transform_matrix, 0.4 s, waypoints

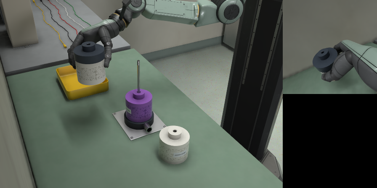R 671 -295 1052, 67 48 -57, 58 -82 0, 78, tips 19 6 149, 27 103 150, 5 105 150, -16 100 145. Camera 1242 374 1516, -64 -52 -56, -63 78 0
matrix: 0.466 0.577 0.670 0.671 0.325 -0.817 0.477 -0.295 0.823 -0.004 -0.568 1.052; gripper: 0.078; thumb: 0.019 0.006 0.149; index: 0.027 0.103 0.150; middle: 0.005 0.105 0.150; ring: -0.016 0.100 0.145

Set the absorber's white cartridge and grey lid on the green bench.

matrix: 0.469 0.570 0.674 0.677 0.325 -0.821 0.469 -0.306 0.821 -0.001 -0.571 0.933; gripper: 0.064; thumb: 0.021 0.035 0.147; index: 0.027 0.086 0.149; middle: 0.005 0.096 0.149; ring: -0.016 0.097 0.145
